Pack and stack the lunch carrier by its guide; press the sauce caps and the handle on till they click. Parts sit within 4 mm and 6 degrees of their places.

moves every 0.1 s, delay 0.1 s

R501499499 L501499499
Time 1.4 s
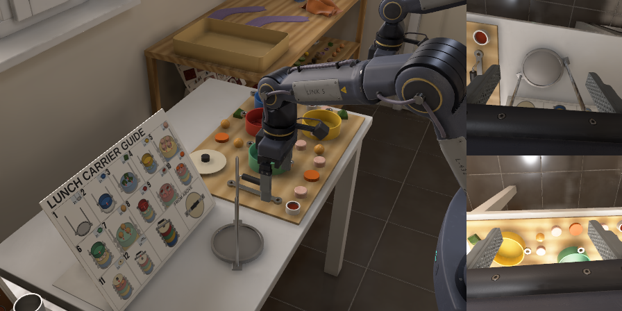C535 R596660557500600500458500409110e661570526 L522671473500600500458500409110e574581423

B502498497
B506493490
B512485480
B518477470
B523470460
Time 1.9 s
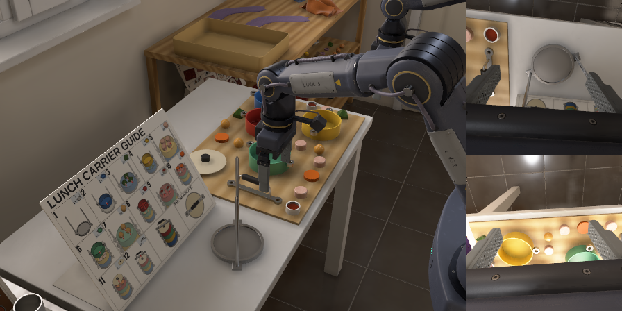C535 R599659564500600500454500411110e663570530 L522671484500600500454500411110e572581429

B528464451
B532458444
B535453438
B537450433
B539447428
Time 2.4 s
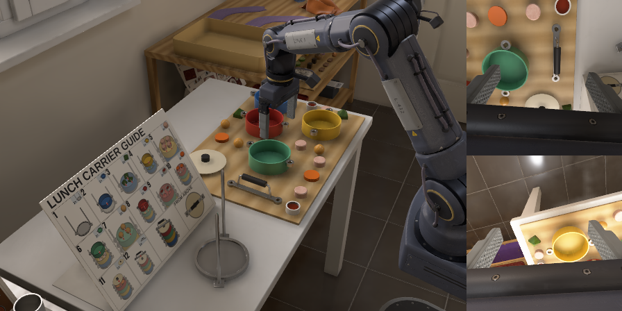C535 R620660601500600500437500422110e674570552 L528671538500600500437500422110e566581471

B539446428
B540445428
B541444427
B539446429
B537450433
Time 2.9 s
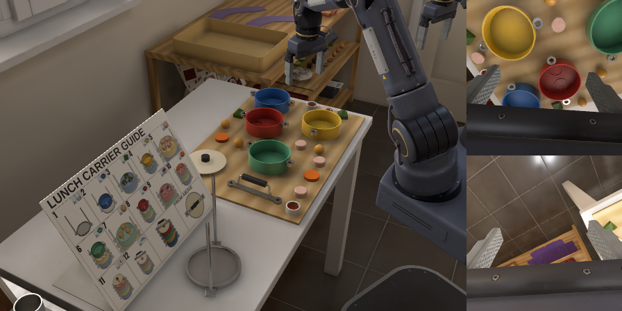C535 R659660641500600500418500442110e698570579 L554671606500600500418500442110e572581530

B534455439
B530460446
B525466455
B521473464
B517480472
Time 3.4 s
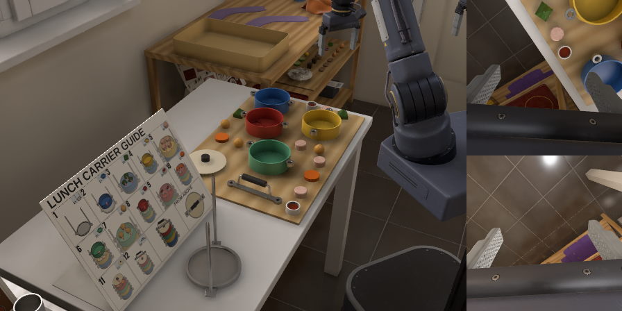C535 R695660663500600500408500460110e722570595 L585671650500600499408500460110e588581575

B510488482
B504495492
hold
hold
hold
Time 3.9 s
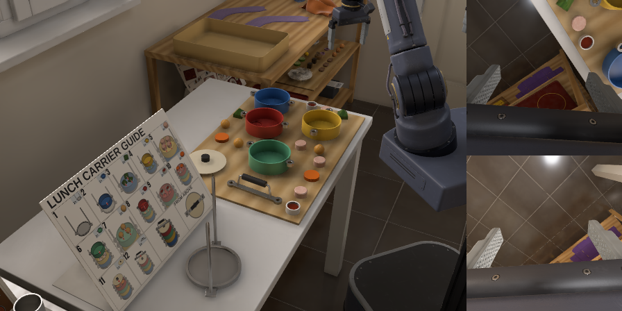C535 R703659666500600500407500464110e729570599 L592670658500600500407500464110e594581586

hold
hold
hold
B500501501
B498506511
B494515528
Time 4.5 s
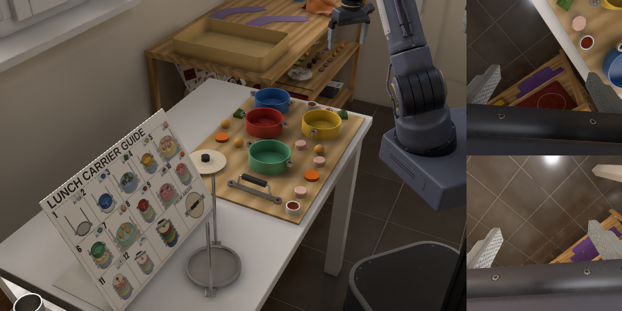C535 R703660667500600500407500464110e728570599 L592671659500600500407500464110e593581586

B491522542
B490524545
B492519537
B496511521
hold
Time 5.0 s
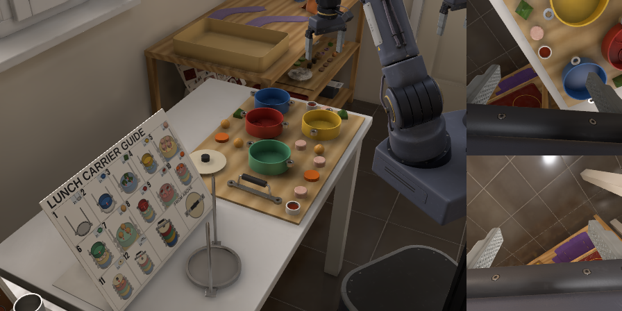C535 R678659662500600500412500452110e713570599 L569671639500600500412500452110e581581568

hold
hold
hold
hold
hold
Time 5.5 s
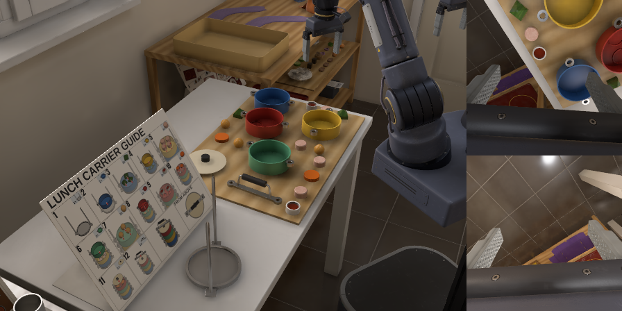C535 R677660662500600500413500451110e712570599 L568671638500600500413500451110e580581567

hold
L489508498500498500460
L477518498500495500460
L468526498500491500460
L462530498501487500500
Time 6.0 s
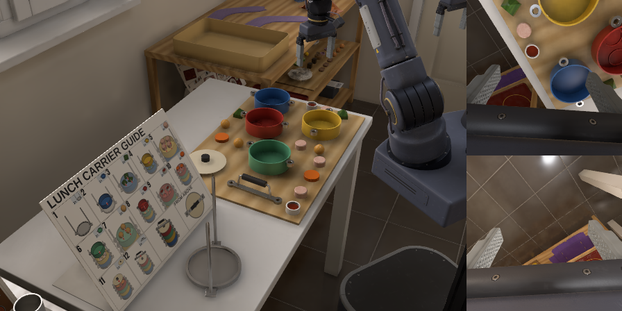C535 R677660662500600500413500451110e712570599 L562676638500600499415500447110e578583568

L459532497501484500460
L460532497500484500460
L460532497500484501460
L460532497500484501460
L461533497501484500468
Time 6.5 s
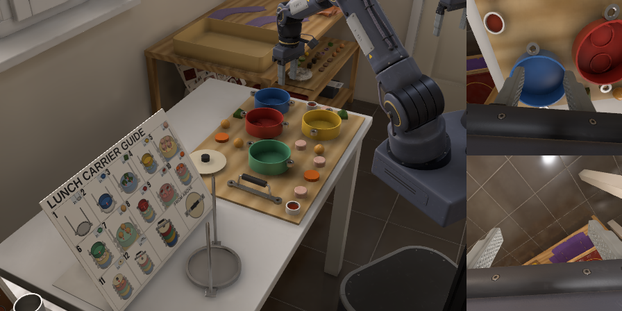C535 R677660662500600500413500451110e712570599 L540694637500600499435500424043e569593575

L464532498501486500500
L470527498501490501500
L478519498500495501500
L489509498
L497503499
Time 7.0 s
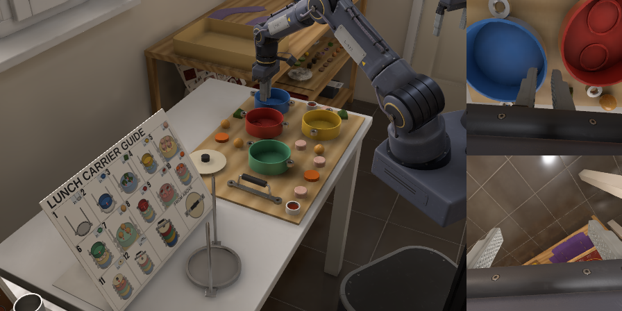C535 R677660662500600500413500451110e712570599 L523708636500600499450500413018e560606581

L500499500501500500500
hold
L500501499
L501511499
L501521499
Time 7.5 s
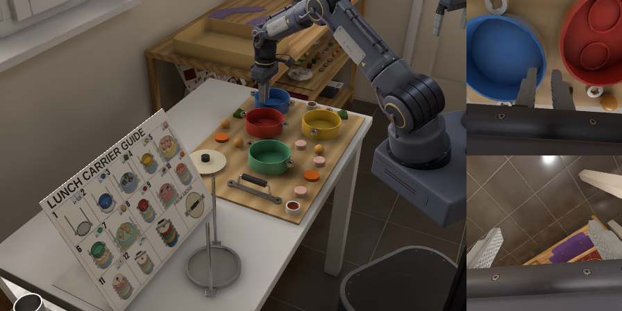C535 R677660662500600500413500451110e712570599 L523710636500600500450500413018e560608581

L501522499
L500516499
L500508499
L500502499
hold
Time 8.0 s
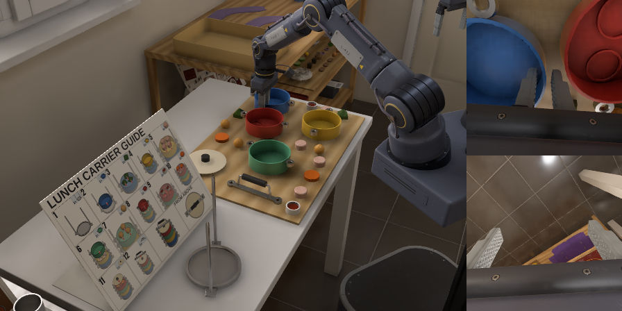C535 R677660662500600500413500451110e712570599 L523718636500600500450500413018e558613583

hold
hold
hold
L501498499
L501498498
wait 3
L500499500500500500482
hold
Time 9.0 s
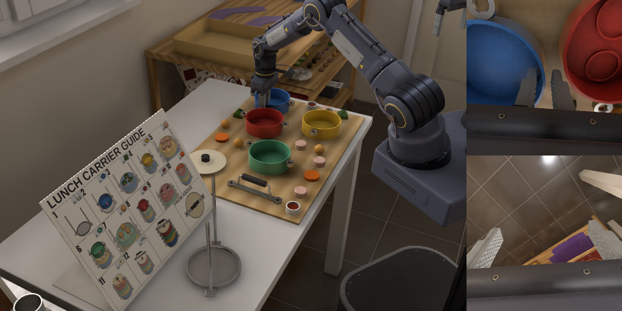C535 R677660662500600500413500451110e712570599 L523718636500600500450500413018e558612583

hold
hold
hold
hold
hold
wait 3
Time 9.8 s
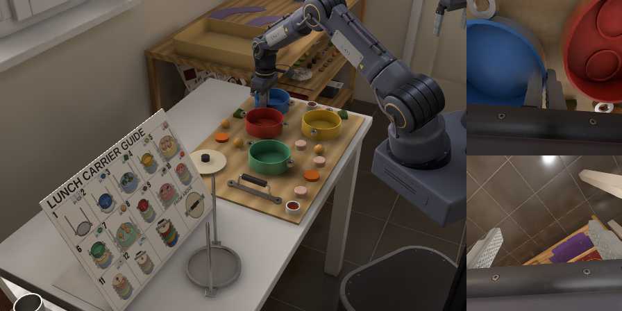C535 R677660662500600500413500451110e712570599 L523718636500600500450500413004e558612583

L500493499
L500482499
L500468497
L499455492
L496452483500502500500
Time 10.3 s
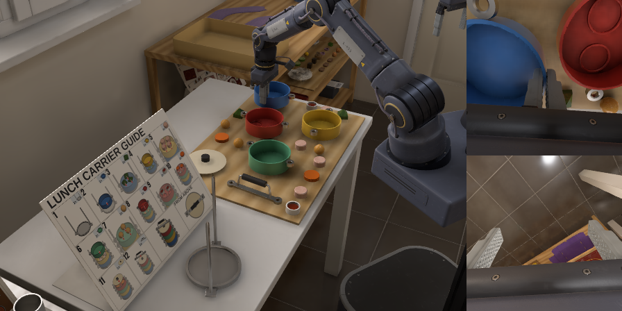C535 R677660662500600500413500451110e712570599 L523708635500600500450500413004e559608581

L492456472500504500500
L489462462500506500500
L487469457500508499500
L486473454500509499500
L486477452500510500500
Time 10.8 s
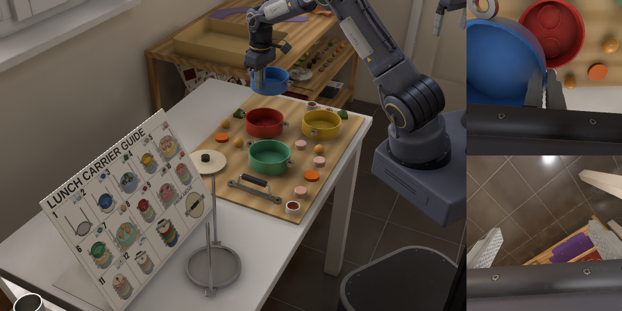C535 R677660662500600500413500451110e712570599 L517687617500600500441501419004e560592565

L485479451500510500500
L485481451500510500500
L485482450499510500500
L486483450499510500500
L485484449500510500500
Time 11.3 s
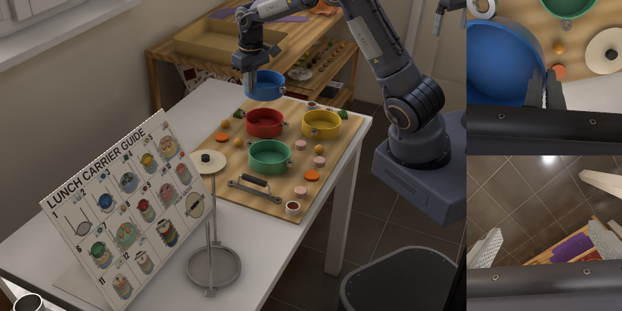C535 R677660662500600500413500451110e712570599 L509677590500600500426500432004e561582545

L484486448500510500500
L485487448500510500500
L485487448500510500500
L485488449500510500500
L484489448500510500500
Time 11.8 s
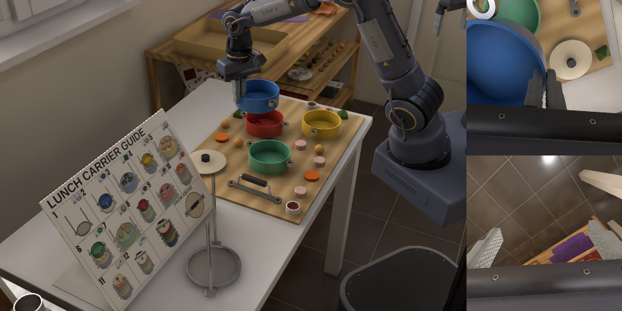C535 R677660662500600500413500451110e712570599 L501670562500600500415500448004e564578530

L485489449500510500500
L485490449500510500500
L485491449500510500500
L485491449499510500500
L485492448499510500500
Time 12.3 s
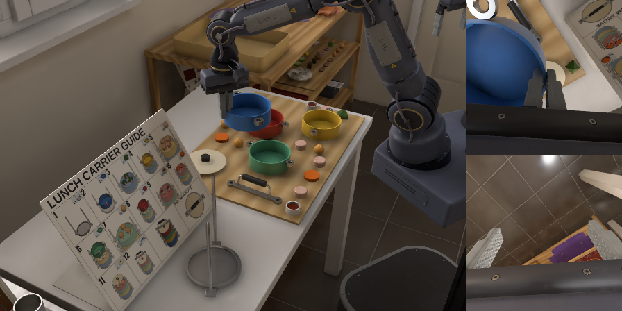C535 R676660662500600500413500451110e712570599 L492665534500600500406500465004e564577522

L485493448500510500500
L485493447500510500500
L485493448500510500500
L485494447500510500500
L485495447500510500500
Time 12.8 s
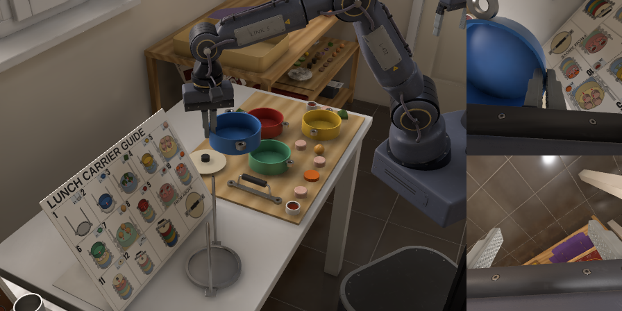C535 R676660662500600500413500451110e712570599 L484662505501600500401501484004e559581518

L485496448500510500500
L485497449500510500500
L485498448499508501500
L485499447499506501500
L487500453
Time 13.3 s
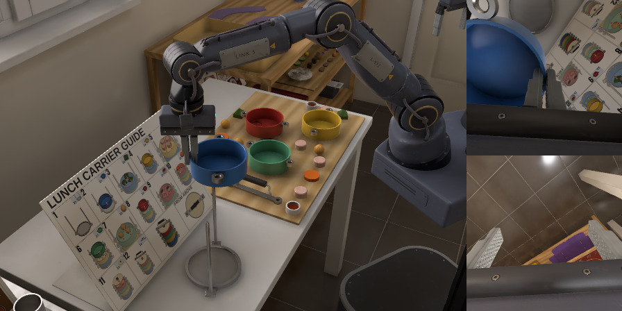C535 R676660662500600500413500451110e711570599 L475660477500600500400500501004e548593509

L490502465500501500500
L494502478500501500500
L499500491
L501498498
hold
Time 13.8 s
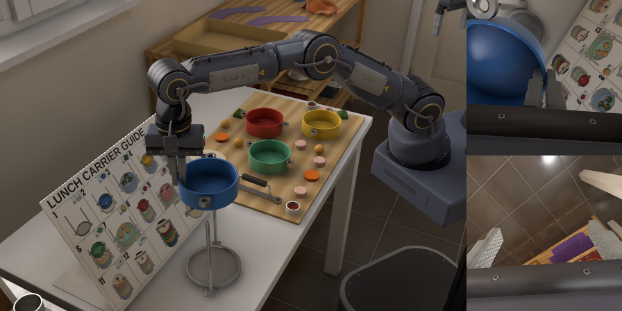C535 R676660662500600500413500451110e711570599 L471662463500600500400500504004e540606499

hold
L502512501
L503523501
L503525501
L502522501
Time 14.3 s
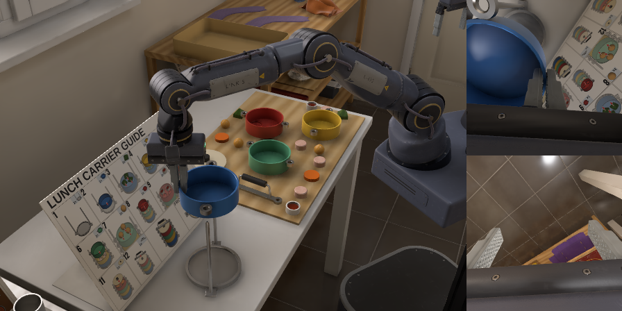C535 R676660662500600500413500451110e711570599 L471668463500600500400500504004e540606500

L501517500
L501513500
L502514500
L502519500
L501526500
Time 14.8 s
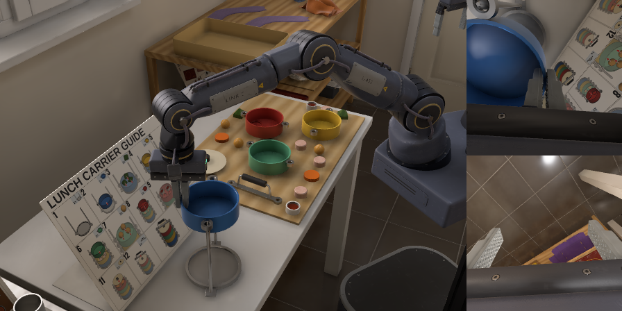C535 R676660662500600500413500451110e711570599 L471679464500600500400500504004e539607500

L501532500
L501534500
L501533500
L502534500
L502533499
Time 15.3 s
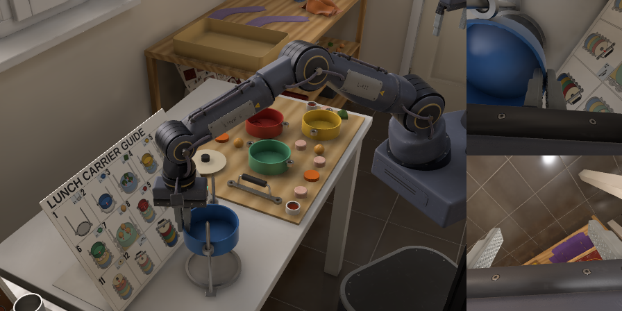C535 R676660662500600500413500451110e711570599 L471697464500600500400500504004e536612500

L501533499
L501534499
L501528500
L502521500
L502514500
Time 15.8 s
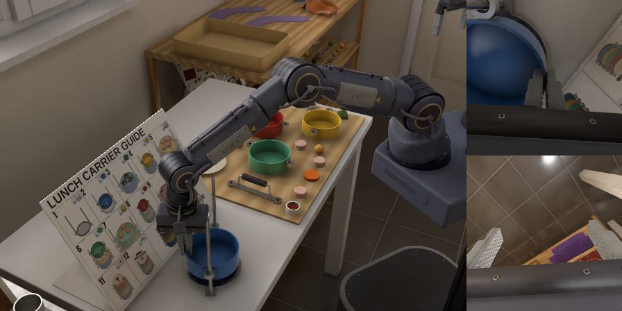C535 R676660662500600500413500451110e711570599 L471715464500600500400500504004e533621498

L501509499
L501504500
L501500500
hold
hold
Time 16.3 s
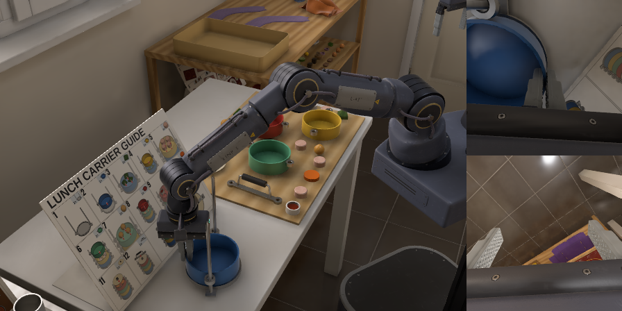C535 R676660662500600500413500451110e711570599 L471718464500600500400500504004e532624498

L501500500500500500540
L501500500500500500540
L501500500500500500540
L501500500500500500540
L501500500500500500540
L501499500500500500527
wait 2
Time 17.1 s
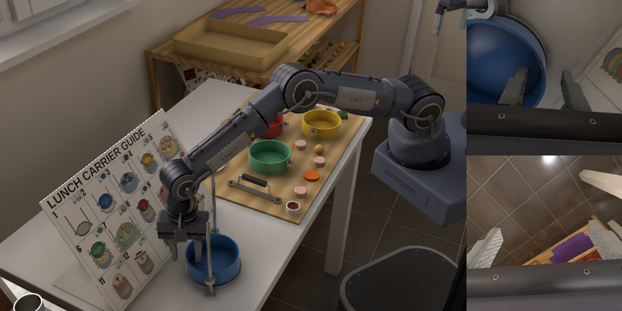C535 R676660662500600500413500451110e711570599 L471719464500600500400500504044e532624498

hold
hold
L502492499
L502480499
L501465500
L501454501
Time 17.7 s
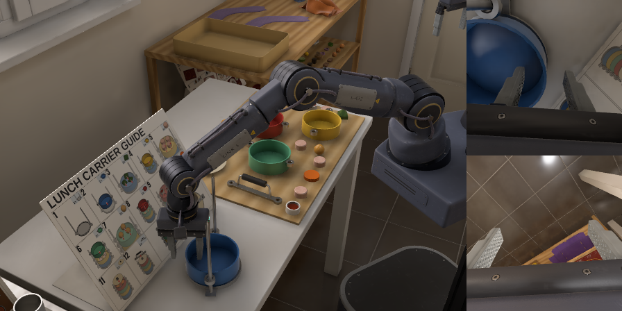C535 R676660662500600500413500451110e711570599 L471715464500600500400500504050e533622498

L503446503
L506444505
L508445509
L511448514
L515450520e519466517
